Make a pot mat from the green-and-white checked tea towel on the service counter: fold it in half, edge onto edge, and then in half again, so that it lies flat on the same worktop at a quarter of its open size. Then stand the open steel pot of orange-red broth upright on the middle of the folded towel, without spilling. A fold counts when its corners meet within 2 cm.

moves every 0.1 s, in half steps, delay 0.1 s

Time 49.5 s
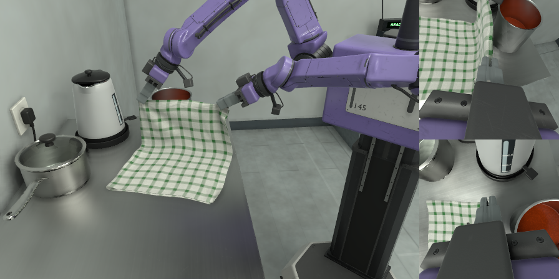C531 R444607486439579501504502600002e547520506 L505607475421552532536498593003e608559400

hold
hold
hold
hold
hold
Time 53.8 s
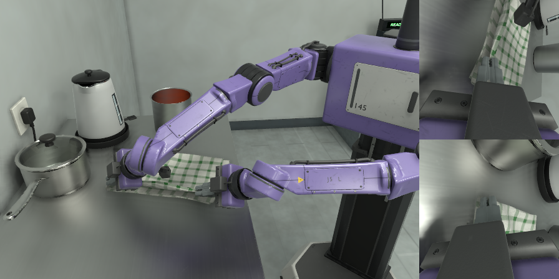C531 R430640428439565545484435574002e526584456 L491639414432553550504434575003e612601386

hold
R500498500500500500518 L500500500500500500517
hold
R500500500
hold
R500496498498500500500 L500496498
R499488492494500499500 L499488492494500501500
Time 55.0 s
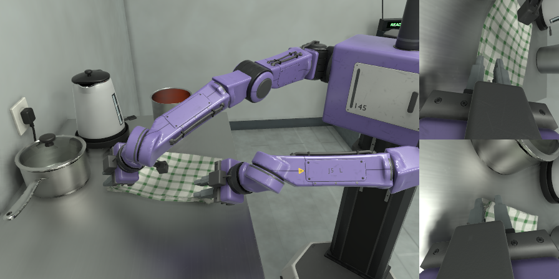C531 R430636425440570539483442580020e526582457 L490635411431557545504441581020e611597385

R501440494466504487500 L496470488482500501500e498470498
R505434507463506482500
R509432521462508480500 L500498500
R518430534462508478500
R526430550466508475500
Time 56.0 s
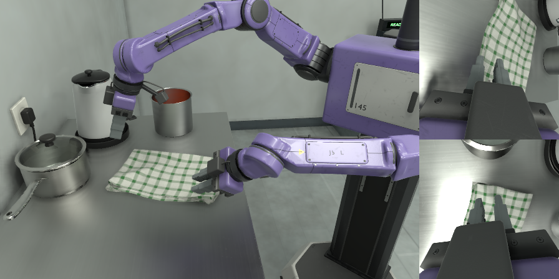C531 R438608439466594501484493598020e525542484 L489629408431562538504452587020e611592384

R559476618496506476500
R560482620498506476500
R560488622500508478500
R560494620503508479500e530478588
R559498618505506479500e531482580
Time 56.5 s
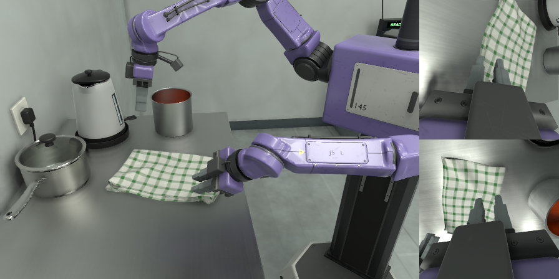C531 R452602467484599497489501599020e533530511 L489629408431562538504451587020e611592384

R554502611505506481500e535482557
R548506598503506483500e539474518
R540508585504506485500e540468485
R534510574504504487500e534472470
R528512558505504491500e524480474
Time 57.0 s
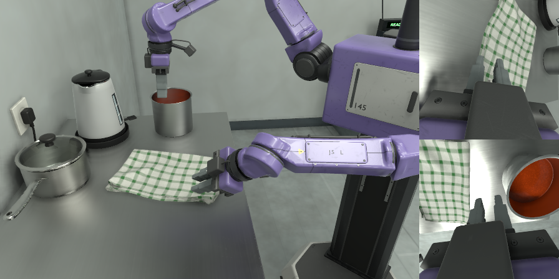C531 R462603487496600498492501600020e540525518 L489629408431562538504452587020e611592384

R518508538e514490484
R507504517502502498500e505496491
hold
R500500500
hold
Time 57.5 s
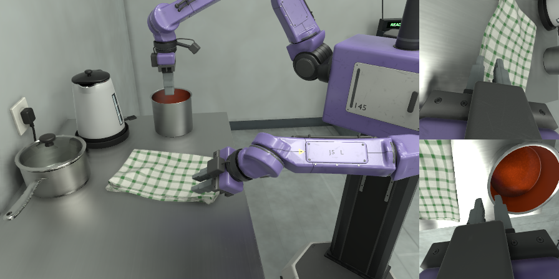C531 R466605495500600500494500600020e543523514 L489629408431562538504452587020e611592384

R492502487e493502483 L511486494498500498500
R471512456501500504500e478508451 L536456482489498498500
R448524425500500510500e465518433 L564430468481496495500
R436536405499500518500 L582418456477494494500
R434544403498502527500 L594420453477494494500
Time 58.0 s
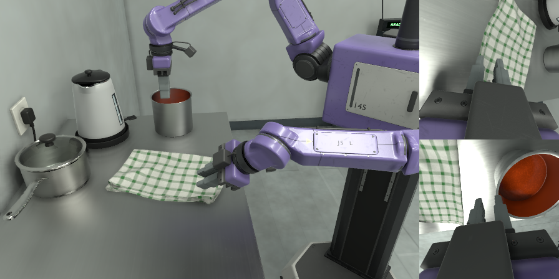C531 R461607489498600500494500600020e540524508 L494623406431565533503456590020e615585378

R435550407497502533500 L600426452476494492500e582414442
R435556411498502537500 L606434451474494492500e585424450
R435564413498502539500 L609440448474494490500e590432457
R437570413498502539500 L611448444476494490500
R440576416497502535500 L612454442476494490500
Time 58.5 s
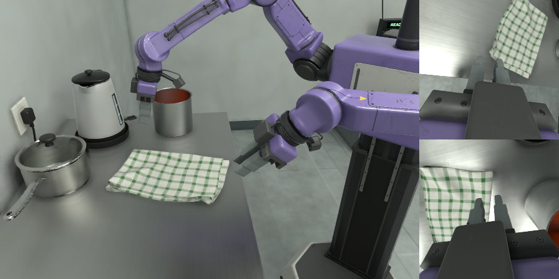C531 R447618469476597500496499600020e533531492 L516607395433573517496474597020e634567365

R443582420497502529500 L614460443476494488500e596448479
R447584423497502521500 L615466445476492488500e596458483
R454580426498500512500 L611472446478492487500e593468487
R463568431 L598480452480494489500e582476491
R470552436499500504500 L577486461484494490500
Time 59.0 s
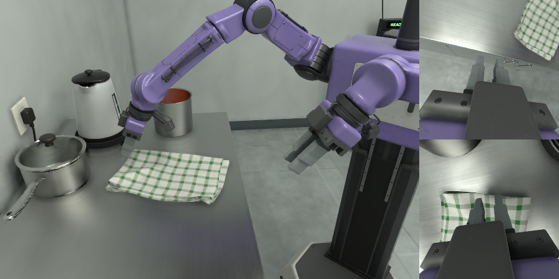C531 R435636451458591499498499600020e527545476 L541599383438579500489492599020e655556360

R476530441 L545492479
R479516445
R481506444
R481504444 L500500500
R483502442
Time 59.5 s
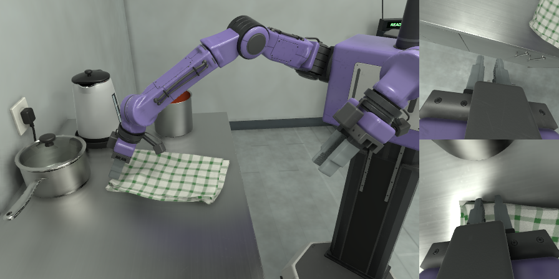C531 R429643437457590499498500600020e522560468 L551597378442581492487500599020e663553359

R485500444
R487500441
R488496447
R493486457
R500466472
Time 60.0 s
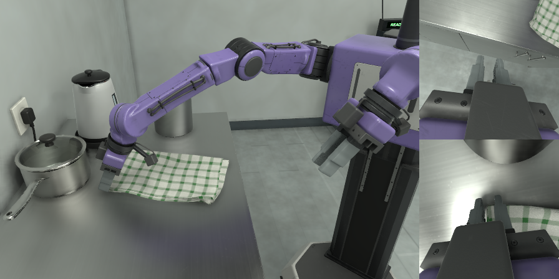C531 R426643425456590499498500600020e521572465 L551597378442581492487500599020e663553359

R511440490
R516432501
R515450506
R509478503
hold
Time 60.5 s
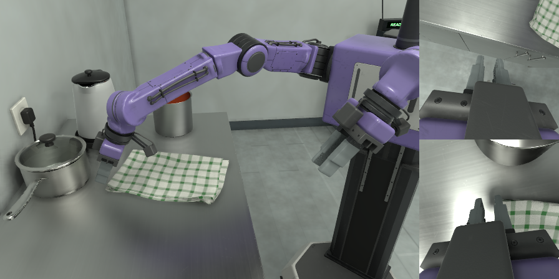C531 R428633422456590499497500600020e522566464 L551597378442581492487500599020e663553359

R498502500
hold
R517498503500500498500
R556498509499502496500
R598500517500506490500
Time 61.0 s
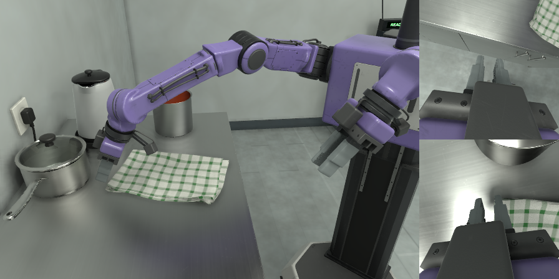C531 R428633422456590499497500600020e523565464 L550597378442581492487500599020e663553359

R623502521501510484500 L502500500
R633502521500514478500
R635506519500516472500
R634510515499518468500
R634514513499520466500
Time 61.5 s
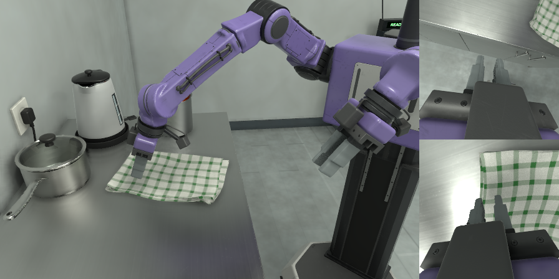C531 R453633426467595501505500600020e536545464 L551597377442581492487500599020e663553359

R633518507497518468500
R632522503497516470500
R629526498496512476500
R622532489497510484500
R606536477498506490500
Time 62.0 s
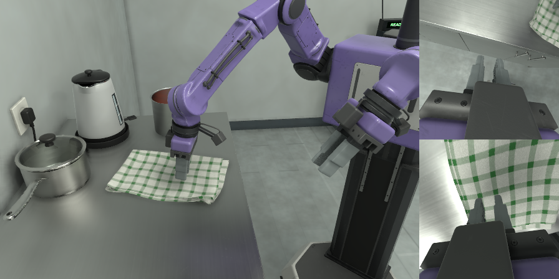C531 R482637428489599502517500598020e545535466 L551597378442581492487500599020e663553359

R577538461
R545532452
R516520449
R500510451
R493502455
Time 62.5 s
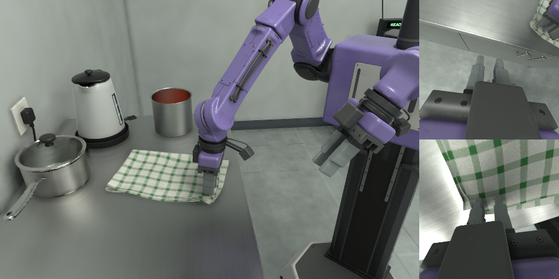C531 R497644420493600501520500598020e550536461 L551597377442581492487500599020e663553359

R491496459
R493486467
R494470477
R496446490
R500436500
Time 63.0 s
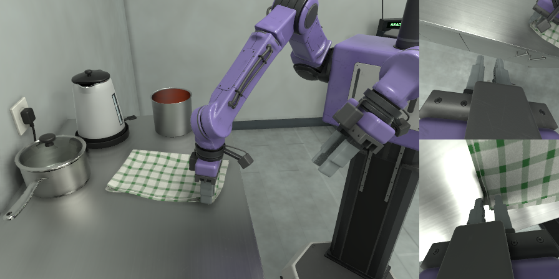C531 R496642411493600501520500598020e550539458 L551597377442581492487500599020e663553359

R501452504
hold
hold
hold
hold
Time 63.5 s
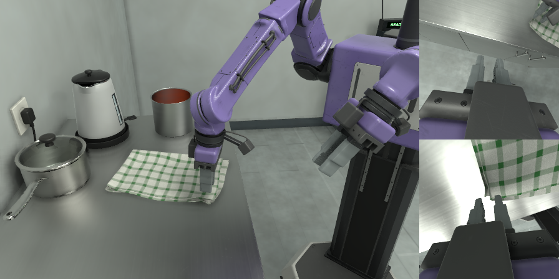C531 R496634411493600501520500598020e552536460 L551597378442581492487500599020e663553359

R492478524500500500525
R482454550
R470434576500498498500
R466428591
R461430599
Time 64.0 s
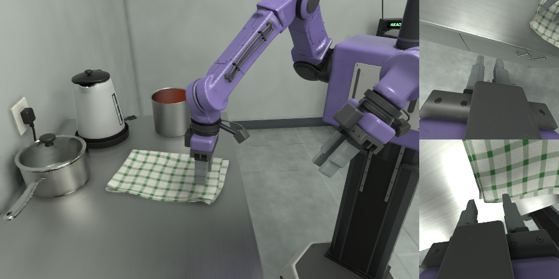C531 R493628418493600501520500598045e552531465 L551597377442581493487500599020e663553359

R460434604502496498500
R459438608501496496500
R457442610501494496500
R455448612499496496500
R456454614499496496500
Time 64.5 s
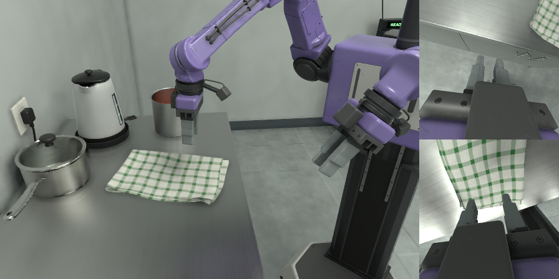C531 R484613441495600501517500599045e551523482 L551597377442581493487500599020e663553359

R456460616499496496500
R454466619501494496500
R454472619
R453478621501496496500
R453488621
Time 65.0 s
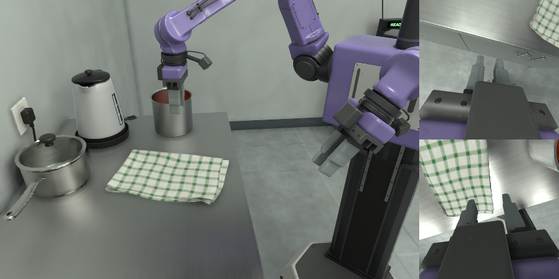C531 R474604467498600500513501599045e547520497 L551597378442581493487500599020e663553359

R454498617502498498500e480508526
R460508606e484508499
R468512588502498500500e485510482
R480508554e490508485
R490504524e494504491
